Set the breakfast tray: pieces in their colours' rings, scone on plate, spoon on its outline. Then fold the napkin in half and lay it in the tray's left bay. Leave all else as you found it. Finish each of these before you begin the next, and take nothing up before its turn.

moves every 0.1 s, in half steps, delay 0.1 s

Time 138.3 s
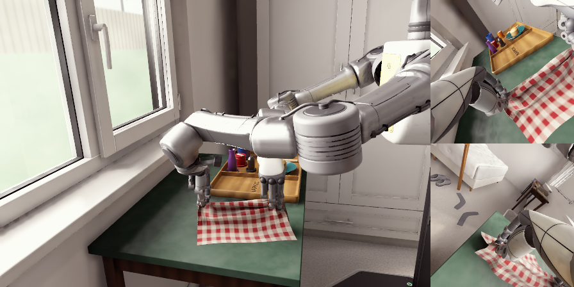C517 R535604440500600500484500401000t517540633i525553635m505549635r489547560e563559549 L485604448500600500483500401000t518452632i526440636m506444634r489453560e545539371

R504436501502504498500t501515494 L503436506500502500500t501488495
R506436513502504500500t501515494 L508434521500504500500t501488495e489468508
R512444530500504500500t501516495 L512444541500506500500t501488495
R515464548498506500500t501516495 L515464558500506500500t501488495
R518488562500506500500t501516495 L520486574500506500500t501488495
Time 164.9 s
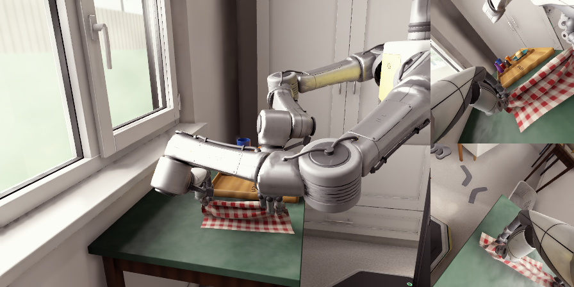C517 R535611438511591540473541413000t517539633i525553635m505549634r489547560e558538524 L486609453510591540472541413000t518453632i526440636m507445635r489453560e548559375

R500512490504500499500t501515495e505490471 L498516490504500497500t501486494
R501512494494500503500t501515495e501498494 L501514494494500501500t501486494
R502514498485500505500t501515495e497498519 L502512500485500505500t501486494
R502516502479500506500t501515495e494494532 L502514502479500506500t501486494
R503514504475500507500t501515495e494508542 L503516504475500507500t501486494
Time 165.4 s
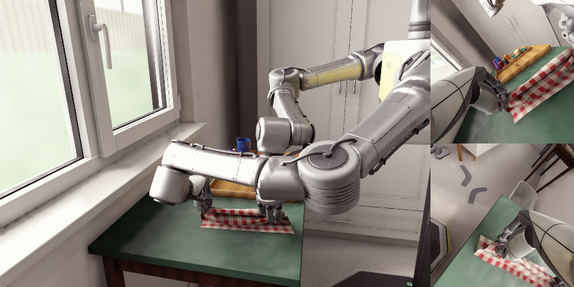C517 R534615436509594533472534410000t517540633i525553635m505549634r489547560e558535524 L486614451509594533472534410000t518453632i526440636m507445635r489453560e547559376

R503514504473500507500t501515494e495522550 L503516504473500507500t501486494
R503516506473500507500t501515494e500538555 L503514504473500507500t501486494
R503516508473500507500t501515495e504546554 L503514506473498507500t501486494
R505514507474500505500t501515495 L503514506475500507500t501486494
R507514507478500504500t501515495 L505514505479500506500t501486494
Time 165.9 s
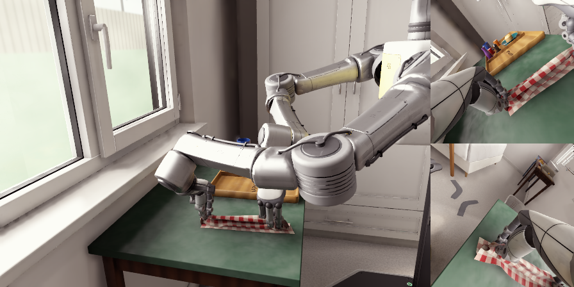C517 R534619436503599510471510405000t517539633i525553635m505549634r489547560e558544539 L485619451503600509471510405000t518453632i526440636m507445635r489453560e545555377

R505512505483500505500t501515495 L503510504485500505500t501486494
R503510504489500504500t501515495 L502510502489500504500t501486494
R502506502492500501500t501515495 L502508502492500503500t501486494
Rt501516494 Lt501486494
Rt501516494 Lt501486494
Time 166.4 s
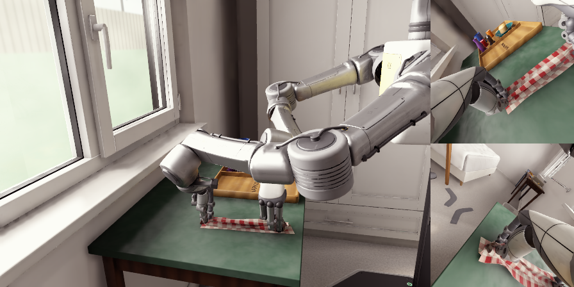C517 R535621436500600500471500404000t517539633i525553635m505549634r489547560e560551544 L486621451500600500471500404000t518453632i526440636m507444635r489453560e544554378

R502502502t501516494 Lt501486494
Rt501516494 Lt501486494
Rt501515494 Lt501486494
R502500502t501512496i499494498m501497498r500499502 L502500502t500491497i497509497m499505497r500501501
R502498502t500502499i501507501m501509500r500497506 L502498502t499503500i499500499m500495499r500501505
R502496502t499494501i500509499m501519501r500499507 L500498502t498513501i499492499m500487500r500504508
Rt498492501i501516500m500519501r500497508 Lt497516502i500490499m500487500r500503508
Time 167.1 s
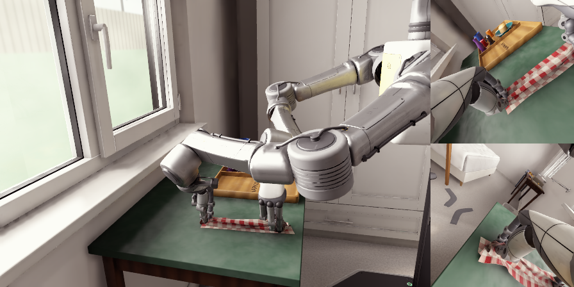C517 R535621436500600500471500404002t517539633i525556636m507558634r489545566e560551544 L485621451500600500471500404002t517457633i526439635m507439634r489456565e544554378

R502492498t498492502i500511499r500499505 L502492500t498514502i500490500m500490501r500501506
R501486494i500509500r500499503 L501484496t499505501m500496501
R501478492t500499500m500501500 L501476492i500499500
R501470492 L500470490i500501500
R501462494m500499500 L501462492m500501500
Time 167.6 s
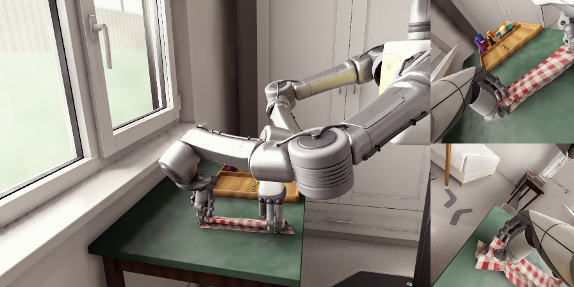C517 R534617434500600500471500404022t515532634i525570635m507570635r489543571e559548543 L485617449499600500471500404023t515469634i526430635m507430636r489457571e544552376

R501458496 L501458496
R504464509 L504464511
R507474525 L509474525e490488510
R510484535 L510484533
R512492532 L510490533
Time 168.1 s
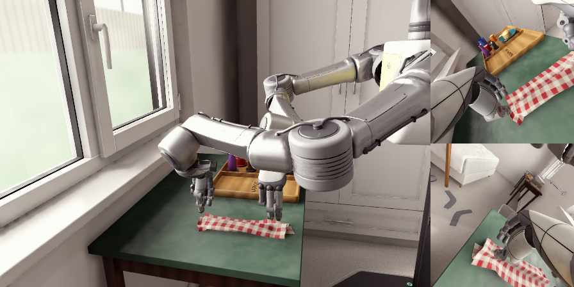C517 R535609438500600500471500404021t515532634i525570635m507569635r489543571e558543548 L486609452500600500471500404022t515469634i526430635m507430635r489457571e543548376

R511496524 L511496526
R508496519 L510496519
R506498511 L506496511
R503498506
hold
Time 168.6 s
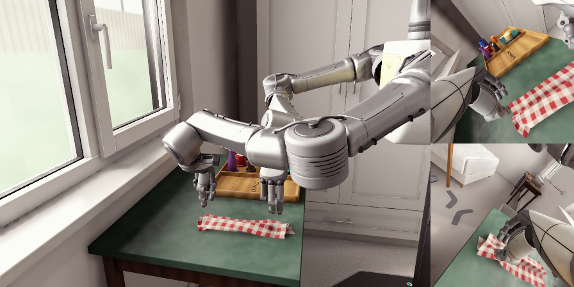C517 R536609442500600500471500404021t515532634i525570635m507569635r489543571e559543552 L487609457500600500471500404022t515469634i526430635m507430635r489457571e542548377

hold
R499502506508500499500 L509502502506500497500t500498500m500501500
R498506513513500495500t501503500i500496500m500496500 L513506506513500495500t501495500i500504500m500505500
R497508517519500494500t501504500 L520510509521500494500
R495510519525500493500i500496500m500496500e489454461 L522512510525500493500i500504500
R495516519527500493500i500499500m500499500 L520516509527500491500t500495499i500501500m500502499
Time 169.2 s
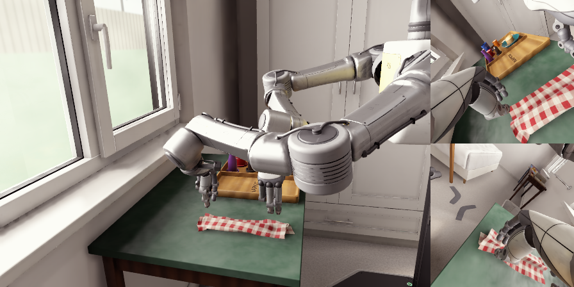C517 R535611445504599511471512405015t516535634i525566635m507566635r489543571e557536547 L490611459503599512471512405014t516464634i526434635m507435636r489457571e545553375

R497520515527500493500t501508498i500496499m500496499r500500498 L518520507525500491500t500499500m501500500
R498522511521500494500t500501500i500499500m500499500r500500501 L513524506519498494500i500501500m500499500
R499526506513500495500t500504499i500498499m500498499r500501500 L509528502513498495500t500502500m500499500e507522507
R501524504506500499500t499497502i500501501m500502501r500500501 L505526503508500497500e500516512
R503520504t499497501 L502522502e500514512
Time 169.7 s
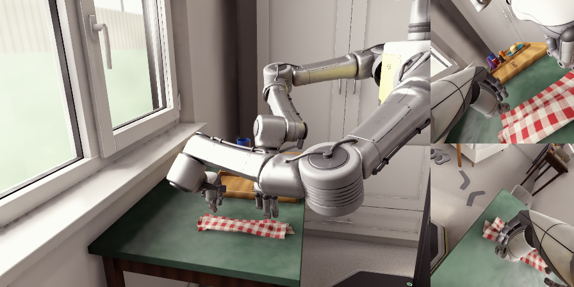C517 R534617449509595530473531409007t517539633i525563634m507563634r489544571e556534538 L493617460509595529473531409012t516463634i526435635m507435635r489457571e548561375

R504516501 L502516502
R504510499t500499500 L502508502
R502506500 L502504502
R502500502
hold
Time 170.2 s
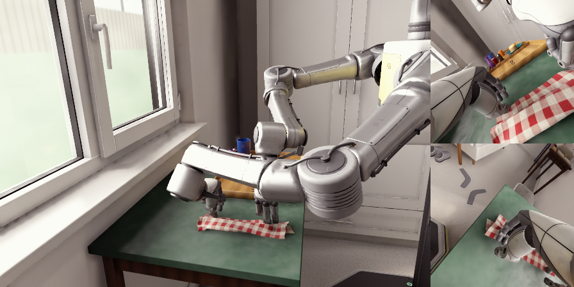C517 R535621449509595530472531409012t516536634i525565636m507565636r489543571e557536538 L493621460510595530473531409013t516464634i526435635m507435635r489457571e549562376

hold
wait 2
R502500502
hold
R503502504 L504500501
R503502504
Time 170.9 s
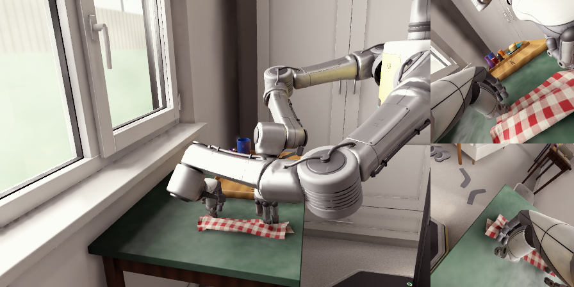C517 R535621449509595530472531409012t516536634i525565636m507565636r489543571e557536538 L493621461510595530473531409012t516464634i526435635m507435635r489457571e549562376

R503500506 L503498504
R504500509 L504498509
R507500517 L507498517
R510498523 L508496523
R509496527 L509496527
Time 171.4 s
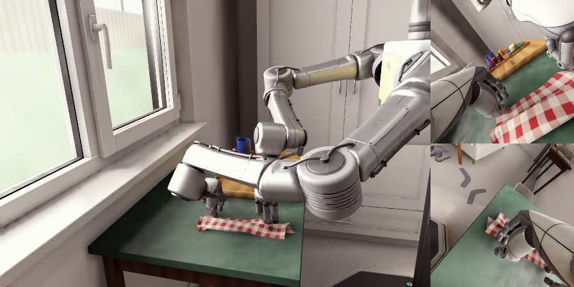C517 R535621451509595529472531409012t516536634i525564636m507565636r489543571e557536542 L494621463510595530473531409012t516464634i526435635m507435635r489457571e548563377

R509496529 L509496529
R512496530 L512496530
R512498532 L512496530
R512500532 L512496530
R510498531 L512496530
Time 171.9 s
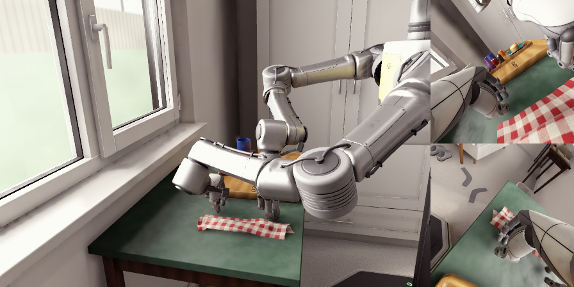C517 R538621459509595529472531409012t516536634i525564636m507565636r489543571e557535550 L496621471510595530473531409012t516464634i526435635m507435635r489457571e547564380

R510496531 L510494531
R510496531 L510494531
R509496529 L510496531
R509498527 L509498527500500502500
R509498525 L510496523
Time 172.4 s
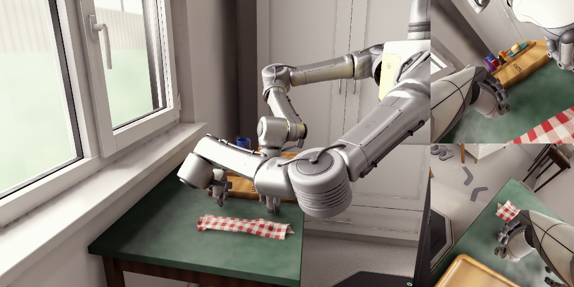C517 R540620467509595529472531409012t516536634i525564636m507565636r489543571e558535558 L498620479510595530473531409012t516464634i526435635m507435635r489457571e546565383

R508496519 L509494517
R506496511 L506496511
L503498506
hold
hold
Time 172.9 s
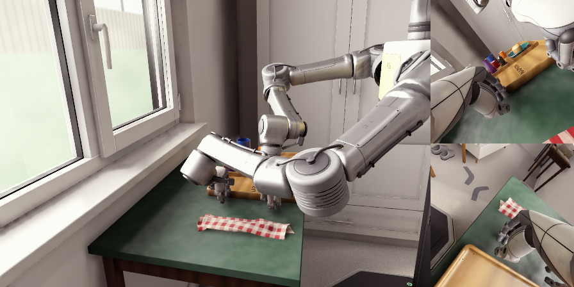C517 R541620470509595530472531409012t516536634i525564636m507565636r489543571e558534560 L499620482509595530473531409012t516464634i526435635m507435635r489457571e546566384

hold
R501492492 L501490492
R496486480 L497484482
R494480469 L495482471
R493480461 L491482461
R491486451 L489486451
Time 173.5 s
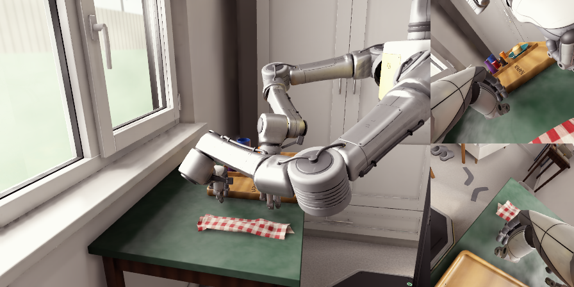C517 R539617465509595530472531409012t516536634i525564636m507565636r489543571e557533554 L498617477509595530473531409012t516464634i526435635m507435635r489457571e547564380

R488492445 L486494448
R490498445 L486500448
R491500449 L489504451e504492489
R493510461 L491512463
R495518474 L496520476
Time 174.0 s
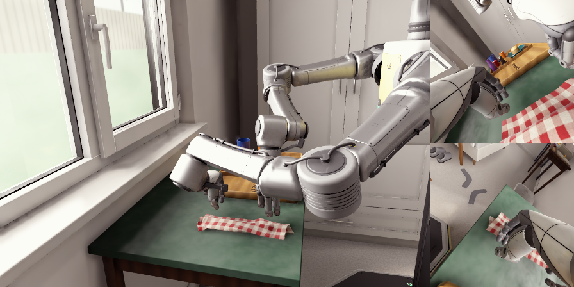C517 R536617452509595530473531409012t516536634i525564636m507565636r489543571e556534542 L495617464509595530473531409012t516464634i526435635m507435635r489457571e549562376

R498520490 L501522492
R502516498 L502516500
R502510502
hold
hold
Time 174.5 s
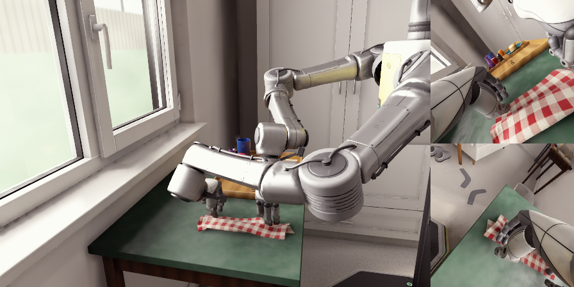C517 R535621448509595530472531409012t516536634i525564636m507565636r489543571e557537538 L494621461509595530473531409012t516463634i526435635m507435635r489457571e549563376

hold
R503500504 L502500502t500501501
Ri501501500
R503502504 L502502502
hold
R502500502i500502500
L502500502
hold
Lt499503500
R502500502
Ri500502501 Lt499503501
hold
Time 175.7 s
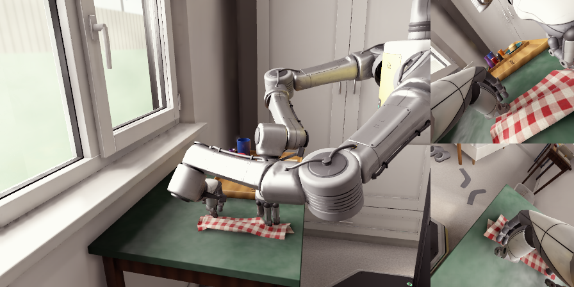C517 R535621448509595529472531409012t516536634i525564635m507565636r489543571e557538538 L494621461509595530473531409012t516463634i526435635m507435635r489457571e549563376

R503500506m500500499 L503500506
R504500511i501503501 L504502511t499503501
R505502517 L505502517
R508502521m500500501 L508504523
R509504527 L509506529
R510506531i500499500 L512506530t500499499
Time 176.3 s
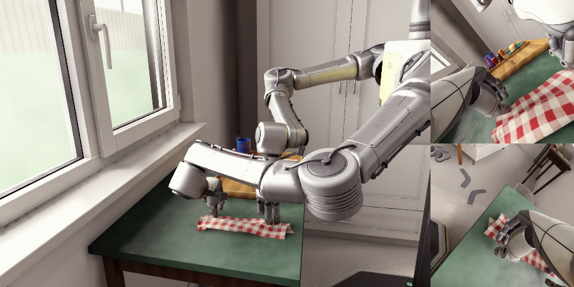C517 R536621450509595529472530409014t516536634i526567636m507565635r489543571e557537541 L494621463509595529473531409015t516466635i526435635m507435635r489457571e549564377

R510506533i500498500 L512506534
R510506535i499497500 L512506534t501497499
R510506535i499497500 L512506532
R510506535i499496500 L512504532t500497499
R510506535i500497499 L512504534
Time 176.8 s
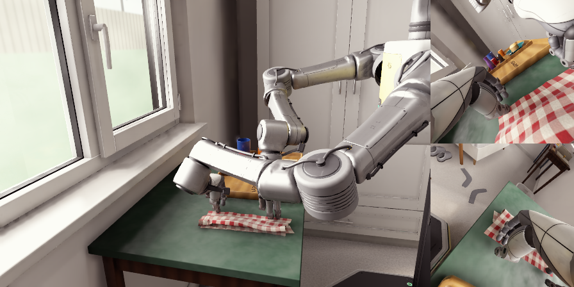C517 R538621458509595529472530409013t516536634i526566636m507565636r489543571e557537550 L496621471509595529473530409014t516465634i526435635m507435635r489457571e547565381

R510506535i500497499 L512504532
R512504532 L512502530t500499500
R512502530 L512502530t500499501
R509502529 L511502528e491502516
R509502527i500501500 L511502526t500500501
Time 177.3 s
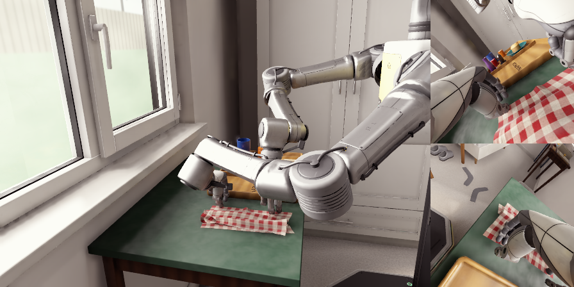C517 R540621466509595529472530409011t516536634i526563635m507565636r489543571e558537558 L499621479509595529473531409012t516463634i526435635m507435635r489457571e546566384

R506502521 L508504521
R505502517 L507504517
L506504513
hold
hold
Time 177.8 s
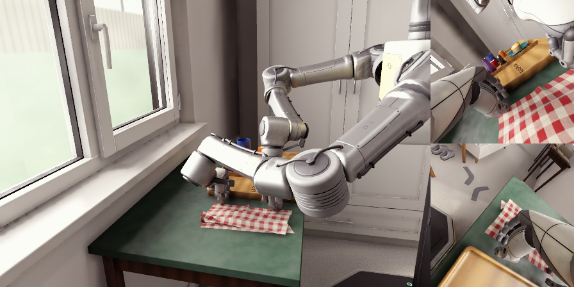C517 R541621470509595529472530409012t516536634i526564635m507565636r489543571e559537560 L500621482509595529473531409012t516464635i526435635m507435635r489457571e545566385

hold
R503494506e497488496 L503494506t500502499i500497500m500497500
R503482504 L503482504t499507499i500493500m500492500
R502468498 L502466498m500490501
R504462489 L497460486m500494501
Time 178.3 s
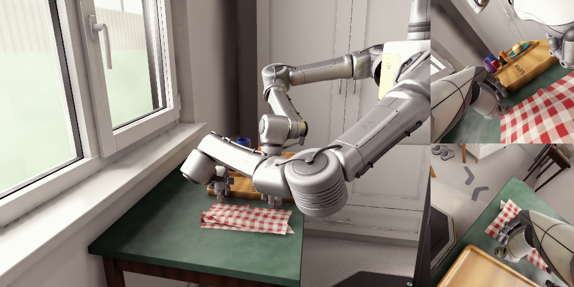C517 R541618470509595529472531409012t516536634i526564635m507565636r489543571e558533561 L499618482509595530473531409024t515469634i526430635m507428635r489457571e545565384

R507468474492498503500 L490468469502500500500m500499500
R506478458483498505500 L483482452504500499500m500501500
R505490452475500507500 L480492445504500499500
R507496450471502509500 L479498443504500499500m500501500
R509500448469500510500 L477498443504500499500
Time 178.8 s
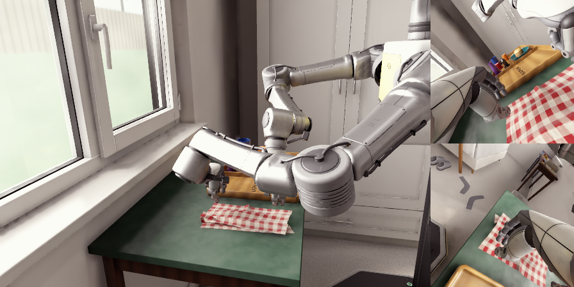C517 R542613460505599516472517406012t516536634i526564635m507565636r489543571e558536560 L495613471509594532473534410027t515471634i526428635m507428635r489457571e547563379

R509500448469500510500 L477498443504500499500e501492494
R507500448469500510500 L479498443504500497500
R507502448469500510500 L479500443504500497500
R507502448469500508500 L482510448
R507504450473500507500 L484518458
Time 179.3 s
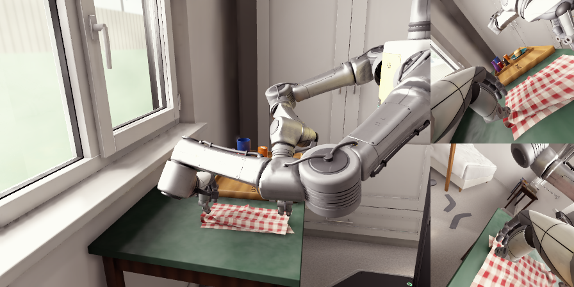C517 R543614442496599486472485405012t516536634i526564635m507565636r489543571e565558560 L488614454511592536474538411026t515471634i526428635m507428635r489457571e549562376

R508514456483500505500 L491528475
R506526466492500503500 L498530490
R505530481 L502526500
R503528493 L502518502
R502522500 L502508502
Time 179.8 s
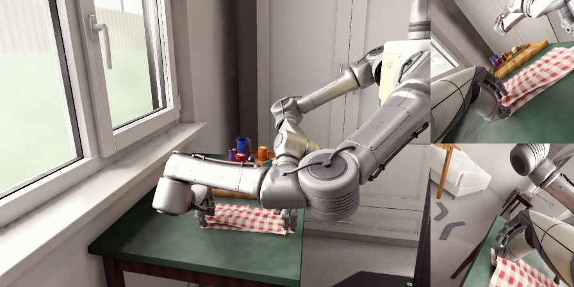C517 R544619434493597478472478407012t516536634i526564635m507565636r489543571e568568556 L487620451511593536474538411026t515470634i526428635m507428635r489457571e549564378

R502516502 Lt500497500i500502500m500502500r500500499
R500508502 Lt500493499i499504499m500504499r500500497
L505506503502500500500t500491498i499505499m500505498
Lt500494499r500500497
Lt499499500i500501500m500501500r500500497
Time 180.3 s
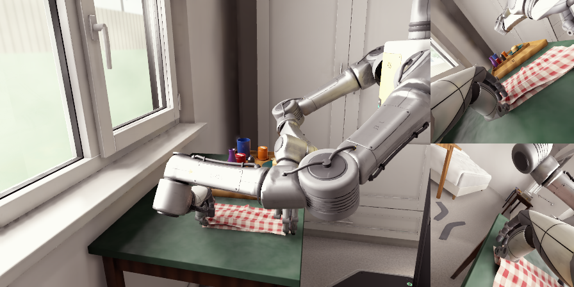C517 R544621434493597478472477407011t516537634i526564635m507565636r489543571e569570555 L487622451511593536473538411012t517462632i525433634m507433633r489457568e549565378

Lt499503501r500500497
Lt499504501i501499500m500499501r500499497
L502500502i501499501r500499499
R502504502 Lt499504502r500499501
L502502502t499505502i500499501r500500503
R500502502t500499500
